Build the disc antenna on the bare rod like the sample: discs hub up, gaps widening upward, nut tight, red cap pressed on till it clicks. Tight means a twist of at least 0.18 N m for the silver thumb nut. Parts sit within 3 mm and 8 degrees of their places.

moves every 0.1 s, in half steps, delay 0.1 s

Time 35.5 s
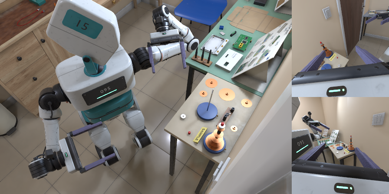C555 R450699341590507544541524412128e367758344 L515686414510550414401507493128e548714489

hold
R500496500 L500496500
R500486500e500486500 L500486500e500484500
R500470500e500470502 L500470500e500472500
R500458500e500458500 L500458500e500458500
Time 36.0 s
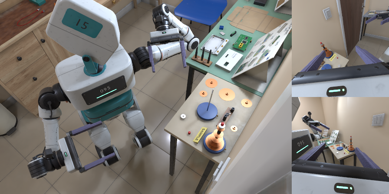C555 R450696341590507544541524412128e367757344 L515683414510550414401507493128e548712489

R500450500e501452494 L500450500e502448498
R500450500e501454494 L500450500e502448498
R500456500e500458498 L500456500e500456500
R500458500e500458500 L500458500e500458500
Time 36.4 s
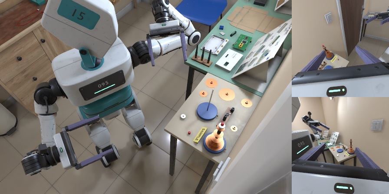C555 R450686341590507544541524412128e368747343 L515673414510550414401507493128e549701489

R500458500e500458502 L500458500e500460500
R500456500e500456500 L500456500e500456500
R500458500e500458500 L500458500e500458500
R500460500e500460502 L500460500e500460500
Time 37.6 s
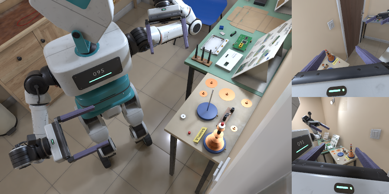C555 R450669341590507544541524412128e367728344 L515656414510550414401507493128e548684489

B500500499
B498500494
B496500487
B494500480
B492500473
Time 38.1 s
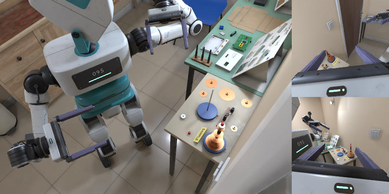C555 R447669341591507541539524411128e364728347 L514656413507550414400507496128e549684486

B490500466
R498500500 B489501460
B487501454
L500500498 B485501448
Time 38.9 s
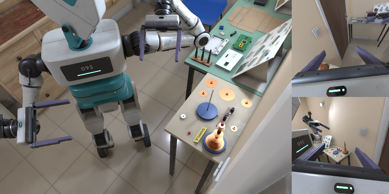C555 R419669349599507516514524404128e340728375 L502656400484550415403507522128e555683463

B479501425
B478502422
R500500502 B477502420
B477502418
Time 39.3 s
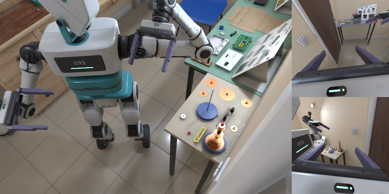C555 R396669361600507493492524403128e327728404 L489656392466550420410507543128e556683441

B476502417
B476502416
B476501417
B477501417
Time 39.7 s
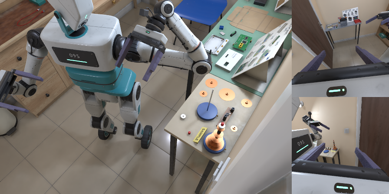C555 R376669380595507468468524408128e319728440 L474656387447550432424507564128e550683417

B477502419
B477502421
B478502423
B479502426
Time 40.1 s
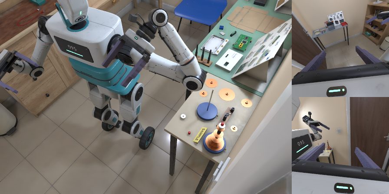C555 R361669403584507446446524419128e321728475 L458656385432550447442507581128e539683396

B480501430
B481501434
B483501439
B484501444
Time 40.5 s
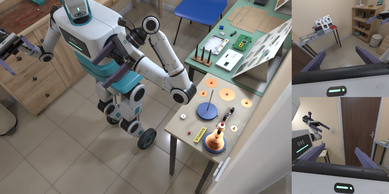C555 R353669426570507429430524433128e329728505 L444656388422550463461507592128e526683381

B486501449
B487500455
R500500498 B489500462
B491500469
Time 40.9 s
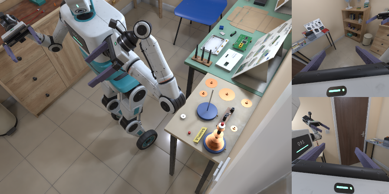C555 R351669444557507418419524446128e342728528 L433656391416550477477507597128e512683370

B493500475
B495500482
R500500498 L502500500 B497500489
hold
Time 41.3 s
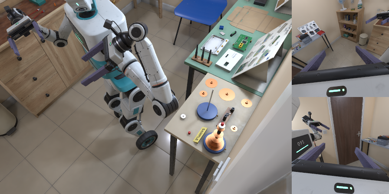C555 R350669451552507415416524451128e346728534 L429655393415550482484507598128e507683367

B500500504
B499500512
B498500520
B497500527
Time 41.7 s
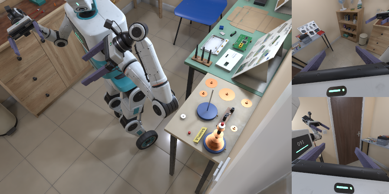C555 R351669451552507415417524450128e346728533 L430656393415550481483507598128e509684368

B496500534
L502500500 B495500541
B495500547
B494500553
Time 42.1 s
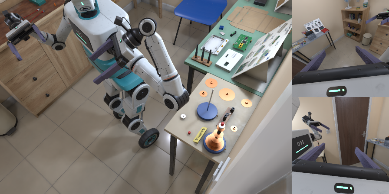C555 R357669442562507422423524441128e342728521 L443656394418550471471507595128e526684380

R500500498 B494500559
B493499565
B493499570
B492500573
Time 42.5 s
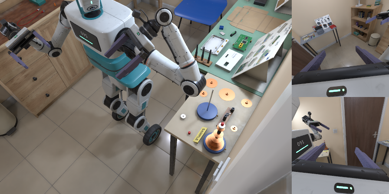C555 R367669430574507433434524429128e339728508 L460656398424550459456507590128e541684395

B492500576
L502500498 B492499579
B492499582
R500500500500500500500 B491499583
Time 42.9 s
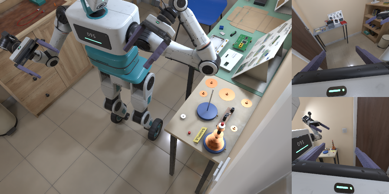C555 R385669418587507452452524416128e339728487 L482656407435550442437507577128e562684423

B491500583
B491500582
B491499582
B491499580
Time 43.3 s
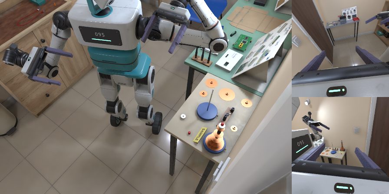C555 R409669408597507479478524406128e347728459 L506655425454550426418507556128e579684468

B492499578
B493499575
B493500571
R498500500 L498500500 B493500567
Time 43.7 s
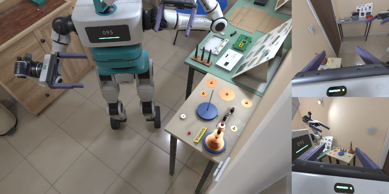C555 R428669406600507499498524403128e355728445 L519655443470549418408507538128e582684495

B493500562
B494499557
R498500500 B495500551
B495500544
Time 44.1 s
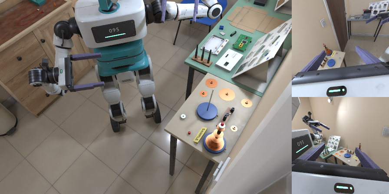C555 R446668407598507518516524404128e367728432 L528655461486549414402507520128e580684524

L500500498 B496500537
R498500500 B497500530
B498500523
B498500516
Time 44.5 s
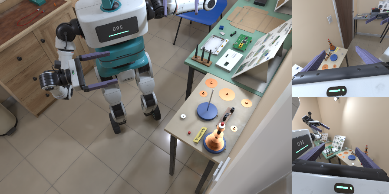C555 R456668409595507530527524407128e375728425 L532655472497549413401507508128e576684541

B499500508
L498500500
R498500500
L500500498
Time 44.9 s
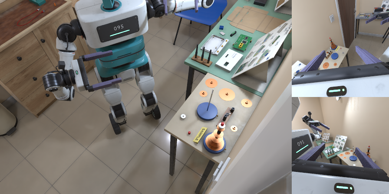C555 R459668410594507533530524408128e377728423 L532655475499550413400507505128e574683545

hold
hold
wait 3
L502500498500500502500
L505500495501498504500
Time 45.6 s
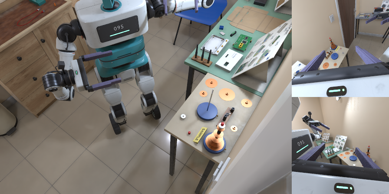C555 R459668410594507532530524408128e377728423 L532655475499550413400507505128e574683545

L509500493501498504500
L510500491501498504500e503502492
L512500488501496508500e504502487
L517500485501494508500e504504489
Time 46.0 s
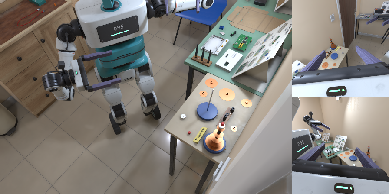C555 R459668410594507532530524408128e377728423 L534655473498550414400504504128e575684545

L519502483502494511500e504506490
L519504483502494511500e504508489
L522504479502494513500e503506484
L524506476504492513500e504506487
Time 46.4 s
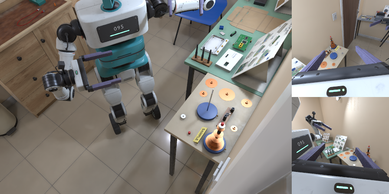C555 R459668410594507532530524408128e377728423 L538656470498552414400496500128e575685542

L525508474506492513500e504502487
L525510472506492513500e505504485
L528514468506490513500e505508481
L528518466506490513500e504506478
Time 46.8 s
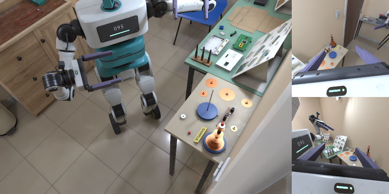C555 R459668410594507532530524408128e377728423 L543657464497555416401486494128e576686539

L528520464506490513500e504508476
L527522462508490512500e506506475
L527524460510488512500e508504475
L525528460510488510500e506502475
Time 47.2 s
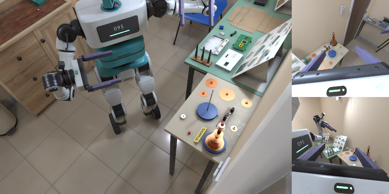C555 R459668410594507532530524408128e377728423 L549662456497559420404477486128e578688534

L525532460510488510500e506508477
L523534459511488508500e505502470
L521536459511488506500e505502470
L519538461511488504500e505502470
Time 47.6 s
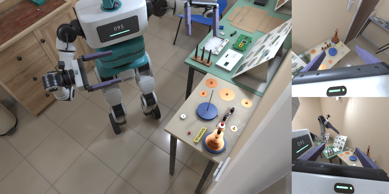C555 R459668410594507532530524408128e377728423 L554669447499566425408471475128e579688528

L519542461513488504500e505502470
L519542463514488502500e505498472
L516540464512490500500e503498470
L514540466513490498500e504498474
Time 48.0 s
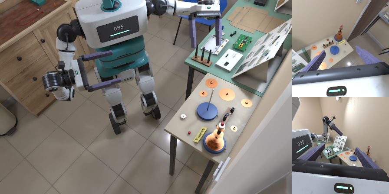C555 R459668410594507532530524408128e377728423 L559677438504574432411472464128e580688522

L516540468513488496500e504496474
L515540470511488496500e502496476
L513538474511490494500e504496478
L514536476511490494500e503494480
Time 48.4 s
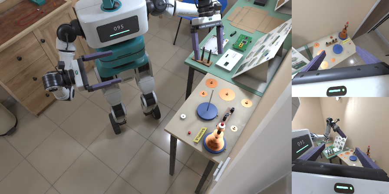C555 R459668410594507532530524408128e377728423 L562686431511580441414478454128e581687516

L514534480509492493500e501492482
L513530482510492491500e503492484
L513528484508492491500e502492486
L513526486508492491500e504492490
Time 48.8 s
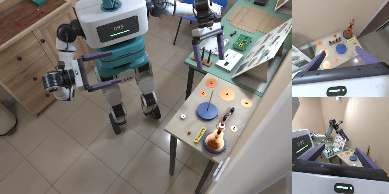C555 R459668410594507532530524408128e377728423 L565694426519583448416486447128e581685512

L514524490507494493500e502492490
L512518492505494493500e500494488
L509516493505494493500e502494490
L509514493505496493500e501494492
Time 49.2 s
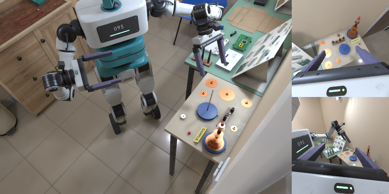C555 R459668410594507532530524408128e377728423 L568699424528585455419495442128e582683508

L509512495503498494500e499496494
L507508497503498496500e501496496
L504506499e500496498
L502502498500498498500e500498498
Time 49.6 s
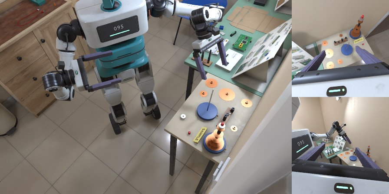C555 R459669410594507532530524408128e377728423 L570702423531585457420499440128e582682507

hold
hold
L519536507500500500460
L540572513498498500460
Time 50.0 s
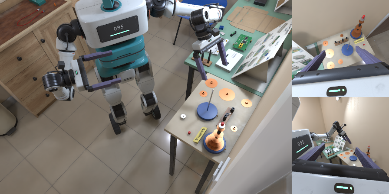C555 R459668410594507532530524408128e377728423 L570702423533585458421500439128e582682507

L550584517498498500460
L548582516498498500460
L548582516498498498460
L548582516498498498460
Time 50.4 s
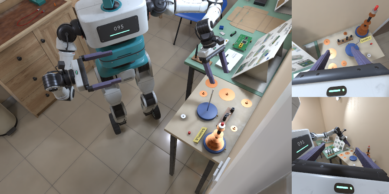C555 R459668410594507532530524408128e377728423 L579719426533584458422500438082e582680523

L548584516498498500471
L548582516498498500500
L548582516
L548582516498498498500
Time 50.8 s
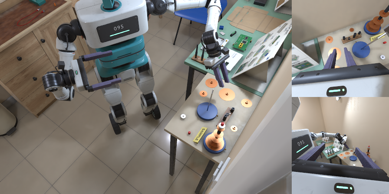C555 R459668410594507532530524408128e377728423 L590737429535584457423500437032e581676531

L548584516
L544578516498498500500
L527548511
hold
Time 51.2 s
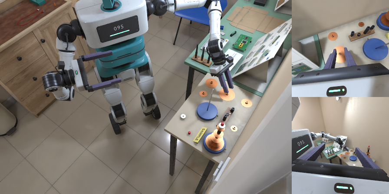C555 R459668410594507532530524408128e377728423 L600755432536583457423500436032e580677533

hold
hold
hold
hold
hold
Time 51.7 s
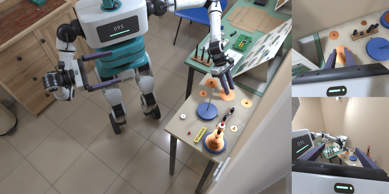C555 R459668410594507532530524408128e377728423 L601757433536583457423500436032e580677533

L500500498
hold
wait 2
L498520500500500498500
L498540500
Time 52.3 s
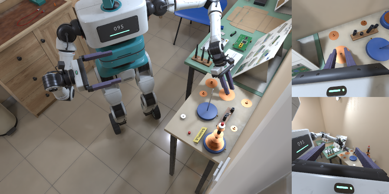C555 R459668410594507532530524408128e377728423 L601757432536583457423499436032e580677533

L498538502
L498522500
hold
hold
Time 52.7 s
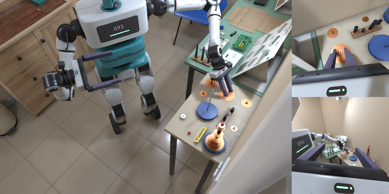C555 R459668410594507532530524408128e377728423 L601764432536583457423500436032e580681531

hold
L500500500500500500468
hold
hold
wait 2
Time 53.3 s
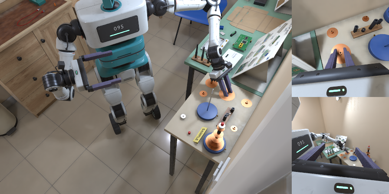C555 R459668410594507532530524408128e377728423 L601764432536583457423500436016e580681531

hold
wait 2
L500470500
L498440500
L489422492
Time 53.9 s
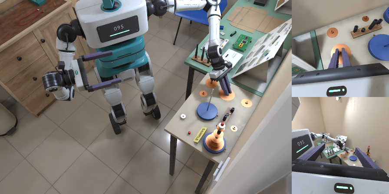C555 R459669410594507532530524408128e377728423 L601762432536583457423500436013e580680532

L479418482500502500500
L468416474500506500500
L463414469500506500500
L461414469500506500500
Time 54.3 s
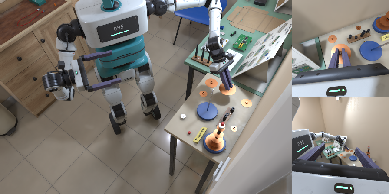C555 R459668410594507532530524408128e377728423 L597744429536583456422500437013e580676532

L461414469500506500500
L461414469500506502500e505518458
L459414469500506502500e506516452
L459416469500506500500e504522440
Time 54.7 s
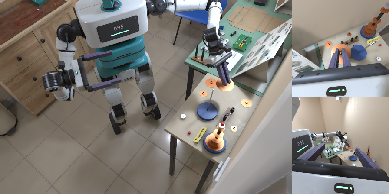C555 R459668410594507532530524408128e377728423 L588725423533583455420500441013e581679526

L459418467500506500500e502520427
L454428460500508500500
L450442451500508500500
L441480441500510500500
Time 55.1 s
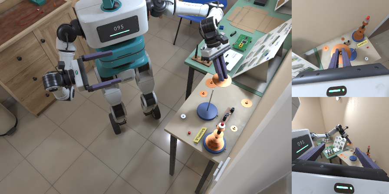C555 R459668410594507532530524408128e377728423 L578707415531583453416500445013e582683511

L442514437498510500500
L462526459498506500500
L488520486
L500512500
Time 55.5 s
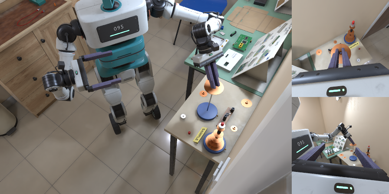C555 R459669410594507532530524408128e377728423 L567707404528583452413501450013e579687495

hold
hold
hold
L500504500
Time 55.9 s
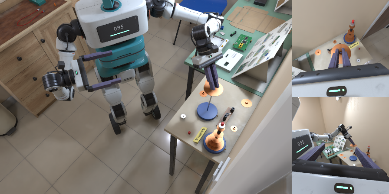C555 R459668410594507532530524408128e377728423 L567709404528583451413500450013e579688496

L502510500
L502514500
L500512500
L500508500
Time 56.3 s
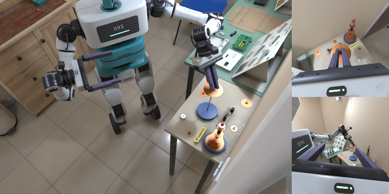C555 R459668410594507532530524408128e377728423 L568711404528583451413500450013e579688497

hold
hold
hold
L500542500
L500586500
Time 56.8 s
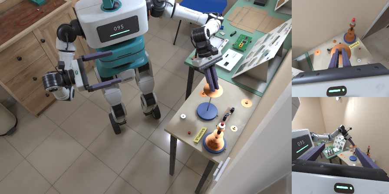C555 R459668410594507532530524408128e377728423 L568712404528583451413500450013e579689497

L500606500
L500602500
L500602500
L500602500
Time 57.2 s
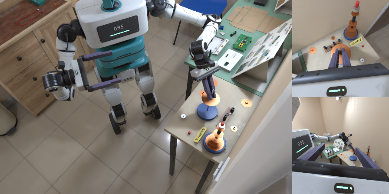C555 R459668410594507532530524408128e377728423 L568733404528583451413500450013e578695503

L500602500
L500596502
L500566502
L500532500500500500519
